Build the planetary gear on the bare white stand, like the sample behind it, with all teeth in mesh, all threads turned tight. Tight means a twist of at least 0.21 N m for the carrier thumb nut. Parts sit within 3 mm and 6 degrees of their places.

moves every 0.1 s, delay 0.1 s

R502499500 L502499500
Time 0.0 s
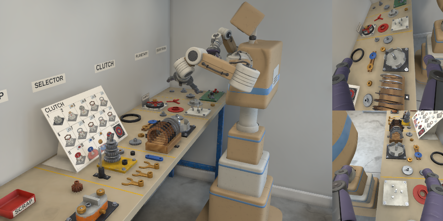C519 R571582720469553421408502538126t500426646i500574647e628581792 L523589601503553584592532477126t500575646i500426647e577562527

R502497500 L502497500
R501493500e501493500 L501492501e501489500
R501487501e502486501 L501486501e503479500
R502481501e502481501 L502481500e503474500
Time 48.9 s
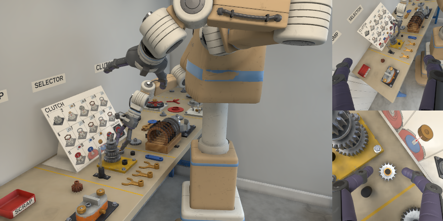C519 R449654573457588477453500588052t500465646i500534646e524582625 L484543441469553579594532515126t500575646i500426647e566505395

R501515501t500505500i500495500
R501511501500502501500
R501506501t500505500
Rt500505500i500495500
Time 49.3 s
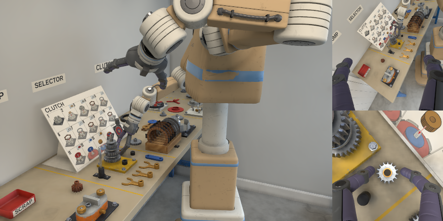C519 R449659573456587479457500590043t500470646i500530646e524583622 L484543441469553579594532515126t500575646i500426647e566505395

Rt500505500i500495500
Rt500505500i500495500
Rt500501500i500495500
Rt500505499i500493499
Rt500510497i500486496
Rt500516495i500479493
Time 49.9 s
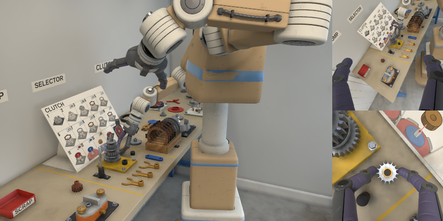C519 R449659573456587479457500590034t500475646i500525646e525583622 L484543441469553579594532515126t500575646i500426647e566505395

Rt500513496i500483494
R501496500t500507498i500490497
R501491501t500506498
R501482501
R501470501e498497508
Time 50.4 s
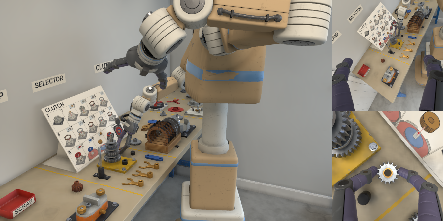C519 R449656573456587479457500590035t500474646i500526646e525583624 L484543441469553579594532515126t500575646i500426647e566505395

R501459500t500508498i500489497e496496507
R500448501500500499500t500509497i500486496e495497502
R500446501t500511497i500484495e496501491
R500452501500500500500t500513496i500482494e497506477
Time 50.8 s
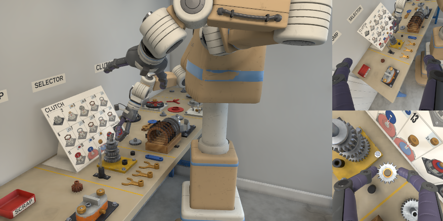C519 R449636573456588479457500590034t500475646i500525646e524582624 L484543441469553579594532515126t500575646i500426647e566505395

R500463501t500514496i500479493e498508470
R500477501500500500500t500516495i500477492e498505475
R500488500t500515495e498502484
R501495501e498501493
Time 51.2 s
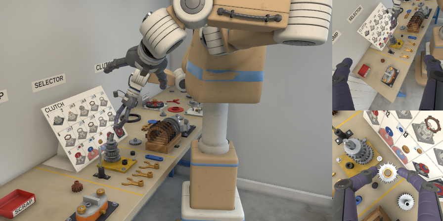C519 R448626572456587479457500590033t500475646i500525646e524584615 L484543441469553579594532515126t500575646i500426647e566505395

Re499501497
hold
hold
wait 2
R501499499
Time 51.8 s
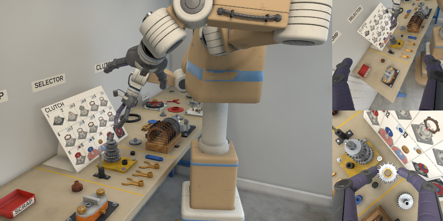C519 R448625573456587479457500590033t500475646i500525646e524585615 L484543441469553579594532515126t500575646i500426647e566505395

hold
hold
R501498501
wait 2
B499498500
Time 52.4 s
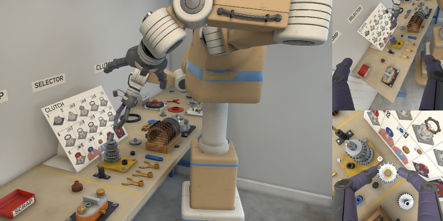C519 R448626572456587479457500590033t500475646i500525646e524585614 L484543441469553579594532515126t500575646i500426647e566505395

B497494501
B494488502
B492483503
B490478504
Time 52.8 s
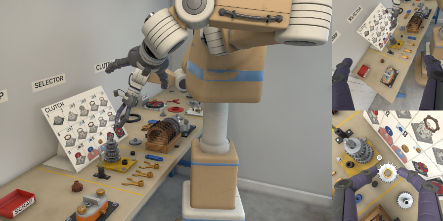C519 R450626575456587479457500590033t500475646i500525646e526585619 L486543443469553579594532515126t500575646i500426647e570505400

B488473505
B485469505
B483465506
B482461507
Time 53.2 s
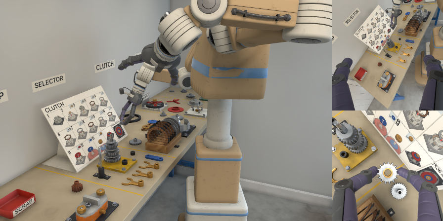C519 R456626585457587478455500589033t500475646i500525646e532585631 L494543455468553578593532516126t500575646i500426647e578505413

B480457508
B478454508
B477450508
B476447509
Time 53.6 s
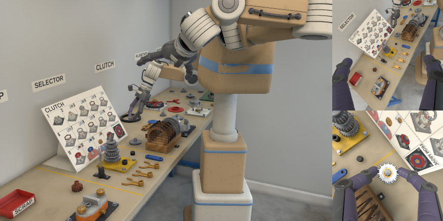C519 R465626601457587477453500588033t500475646i500525646e539585649 L506543471466553578593532519126t500575646i500426647e592505432

B475446510
B474444510
B474443510
B473441510
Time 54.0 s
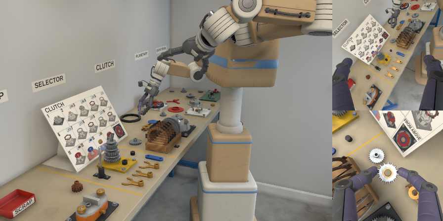C519 R475626621458587476451500587033t500475646i500525646e548585672 L520543493464553576592532521126t500575646i500426647e607505457

B472441510
B473442510
B473441510
B474443510
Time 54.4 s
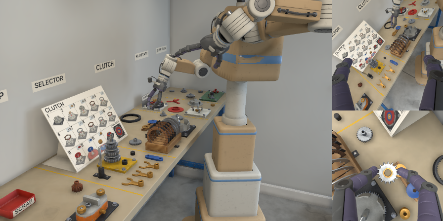C519 R486625644458587475448500585033t500475646i500525646e557585696 L534543517462553575592532524126t500575646i500426647e622505483

B474445510
B474446509
B476448509
B477450509
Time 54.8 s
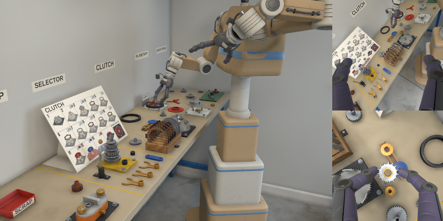C519 R495626664459587474446500584033t500475646i500525646e565584719 L547543539460553574591532527126t500575646i500426647e636505507

B479455508
B480457507
B482461506
B483465506
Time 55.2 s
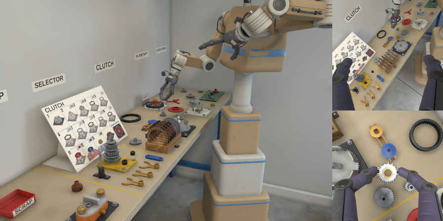C519 R502626682460587473444500583033t500475646i500525646e570584737 L557543558458553573590532529126t500575646i500426647e646505527

B486470505
B488474505
B490480504
B492484503
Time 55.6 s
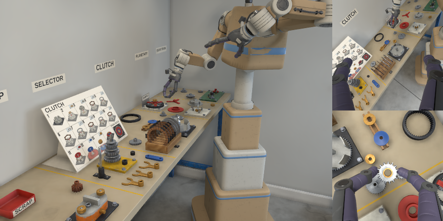C519 R506626693460587472442500582033t500475646i500525646e574584748 L563543570457553572590532530126t500575646i500426647e652505539

B495489502
B497493501
hold
hold
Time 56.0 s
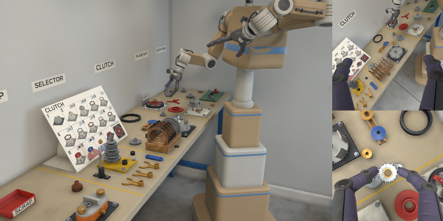C519 R508626697460587472442500581033t500475646i500525646e575584752 L565543574456553572590532531126t500575646i500426647e654505543

hold
R506500502500498500500
R512502504500495500500e509504500
R522504507500490500500
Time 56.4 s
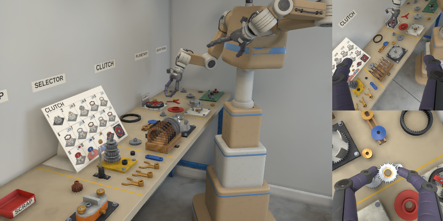C519 R509626697461588471440500580033t500475646i500525646e577585752 L565543573456553572590532531126t500575646i500426647e654505543

R530506508500485500500
R539510509500480500500e512500531
R545512510500476500500e510494547
R550513512500474500500e509488552
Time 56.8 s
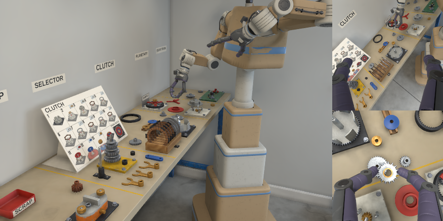C519 R523630700469587463423499564033t500475646i500525646e583585763 L565543574456553572590532531126t500575646i500426647e654505543

R551513512499474499500e508485549
R551514511499474499500e509485541
R548514510500475499500e513489528
R542514509500478499500e515494518
